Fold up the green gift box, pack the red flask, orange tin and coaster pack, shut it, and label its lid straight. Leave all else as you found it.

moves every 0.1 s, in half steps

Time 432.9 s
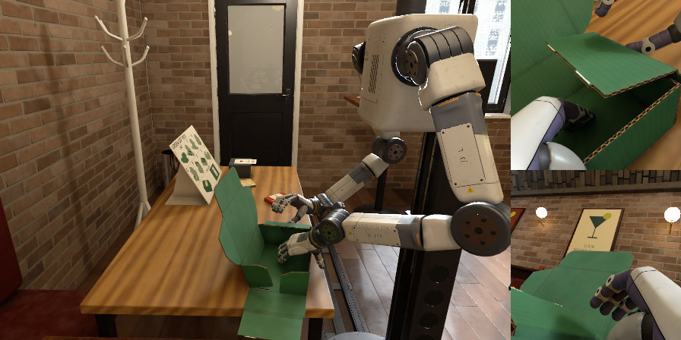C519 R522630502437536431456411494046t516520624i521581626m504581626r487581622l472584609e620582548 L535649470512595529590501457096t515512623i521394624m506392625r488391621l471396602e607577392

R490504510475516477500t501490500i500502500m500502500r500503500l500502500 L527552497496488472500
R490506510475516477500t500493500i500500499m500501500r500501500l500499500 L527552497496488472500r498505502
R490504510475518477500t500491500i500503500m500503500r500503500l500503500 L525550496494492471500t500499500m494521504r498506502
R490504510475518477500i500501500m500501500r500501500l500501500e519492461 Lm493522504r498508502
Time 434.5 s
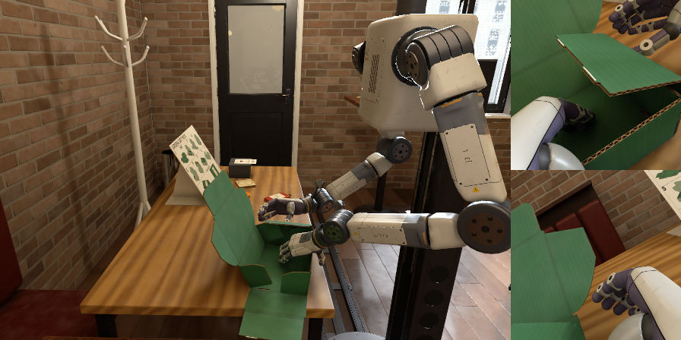C519 R511635509449529419414480546072t516502624i521590625m504589625r487590622l473591609e621582547 L536649472511593534594502465096t516508623i521394624m505398626r487390621l471396602e611577395

R466514502481474479500t501501500r500501500e445510571 Lr500515504
R467514501483474480500e438506566 Lm491511503
R468512496486472482500e434504563 Lm490510503r500516504
R470510493489468484500t500501501e428502556 Lm490509503
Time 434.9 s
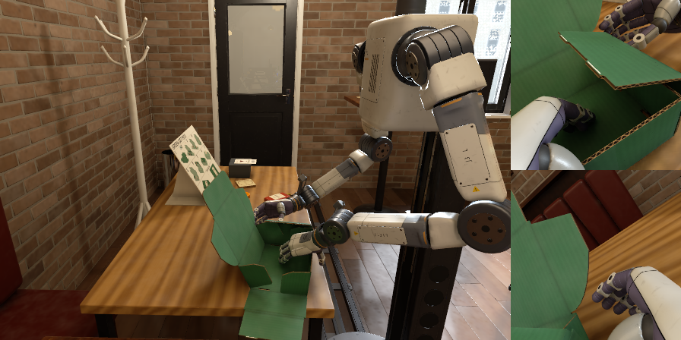C519 R506637508470524408405497530072t516503624i521590625m504590625r487591622l473592608e608583561 L536649472511593534594502465096t516508623i521394624m505397626r487390621l471396602e611577395

R473510493491468486500e427500545 Lr500517504
R474510491492468487500e426498532 L521554488m490508503
R478508489493466490500t500502500e425498524 Lt499500500m490507503r501518504
R484504485495464496500
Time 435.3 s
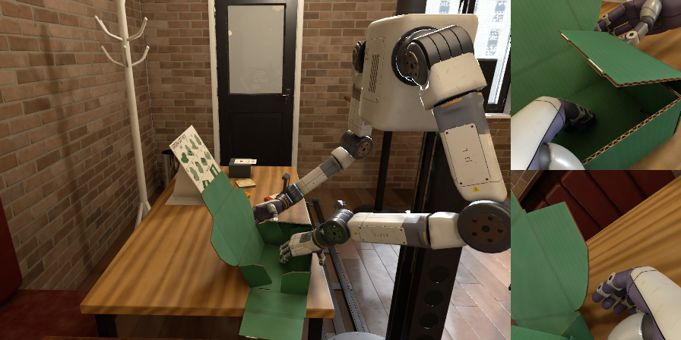C519 R503639506496519402400507506072t515503625i521590625m504590625r487591622l473592608e593583568 L536649472511593534594502465096t516508623i521394624m505397626r487391621l471396602e611577395

R486504485497464500500 Lm489506503r501519504
R487502483497464500500 Lm489505503
R490502487497474500500t500501500 Lm489504503
Lr500518503
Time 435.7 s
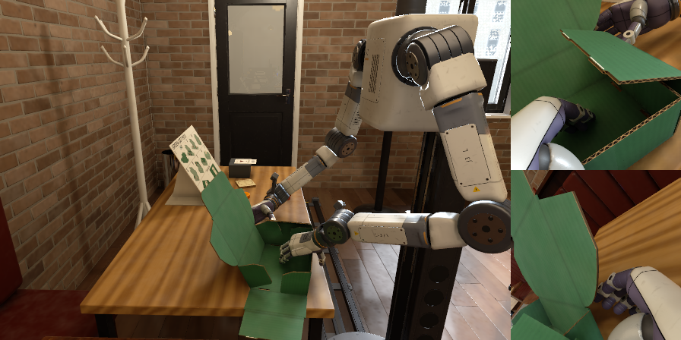C519 R502638504519517403402506482071t515503624i521590625m504590625r487591622l473592608e579582569 L536649472511593534594502465096t515508623i521394624m504397626r488392621l471396602e611577395

R495502496500498500500 Lt501500500m489503502
Lm488502502
Lr498516503
Lm489502502
Lm489501502
R493504500
Lm489500501
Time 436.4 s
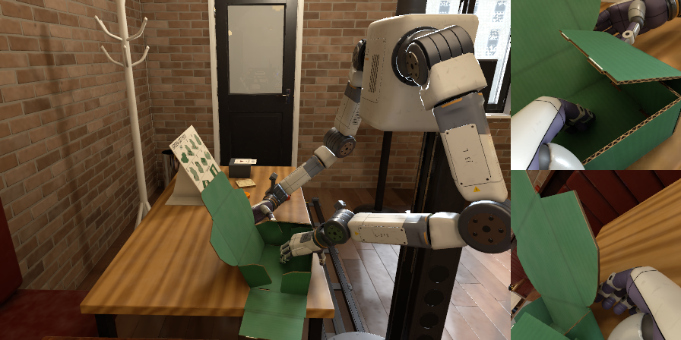C519 R502638504520517403402505481071t515504624i521590625m504590625r487591622l473592608e578582568 L536649472511593534593502464096t516508623i521394624m504396626r489394621l471396602e611577395

Lm489499501
Rt501500500 Lr497516504
Lm488499501r497516504
Lm488499501
Lm489499501
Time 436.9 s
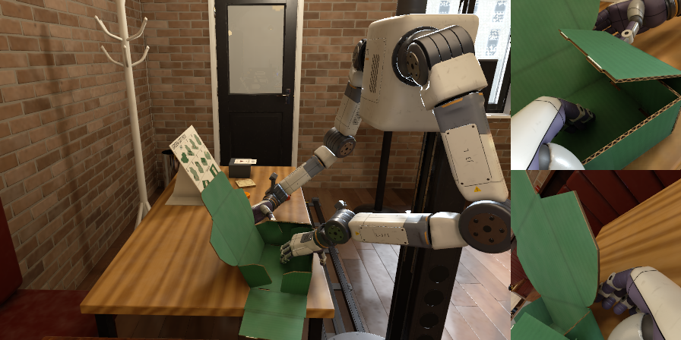C519 R502638504520517403402505481071t515503624i521590625m504590625r487591622l473592608e578582568 L536649472510594534593502464096t516508623i521394624m503395625r488392621l471396602e611577395

hold
Lm489499501r497517504
Lm489498501
hold
Lr497518504
Rt501501500
Lr496518504
Lm489497501
Lt500499500r496519504
Lm490497501
hold
hold
hold
Lm491496501
Lr496520504
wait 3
Lm491495501
hold
Rt502500500 Lr496521504
hold
R497504498500500500500 Lm492494500
R506502495502500504500
R518498493502500507500
